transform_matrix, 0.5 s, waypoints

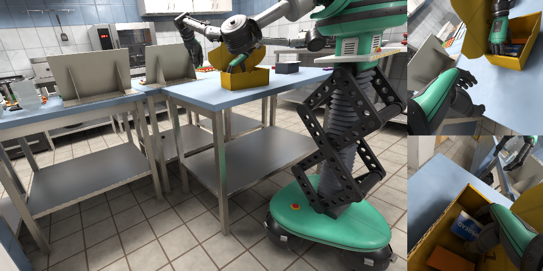R 506 135 901, 1 -1 -100, 31 95 0, 57, tips 16 7 124, 21 80 125, 4 80 125, -12 79 122, -28 76 110. L 541 366 1014, 0 -1 -100, -62 78 -1, 56, tips 15 -11 125, 21 -82 125, 4 -82 125, -13 -83 122, -28 -85 109. Base. Camera -406 992 1117, 77 -50 -40, -58 -81 -9
right matrix: -0.950 0.312 0.010 0.506 0.312 0.950 -0.006 0.135 -0.011 -0.003 -1.000 0.901; gripper: 0.057; thumb: 0.016 0.007 0.124; index: 0.021 0.080 0.125; middle: 0.004 0.080 0.125; ring: -0.012 0.079 0.122; little: -0.028 0.076 0.110
left matrix: -0.783 -0.622 0.003 0.541 -0.622 0.783 -0.005 0.366 0.001 -0.006 -1.000 1.014; gripper: 0.056; thumb: 0.015 -0.011 0.125; index: 0.021 -0.082 0.125; middle: 0.004 -0.082 0.125; ring: -0.013 -0.083 0.122; little: -0.028 -0.085 0.109
base: 0.000 0.000 0.000

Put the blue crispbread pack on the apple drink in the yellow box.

right matrix: -0.950 0.312 0.009 0.507 0.312 0.950 -0.006 0.134 -0.010 -0.003 -1.000 0.901; gripper: 0.079; thumb: 0.016 0.000 0.124; index: 0.021 0.093 0.125; middle: 0.004 0.094 0.125; ring: -0.012 0.094 0.122; little: -0.028 0.094 0.108
left matrix: -0.783 -0.622 0.003 0.541 -0.622 0.783 -0.005 0.366 0.001 -0.005 -1.000 1.014; middle: 0.004 -0.083 0.125
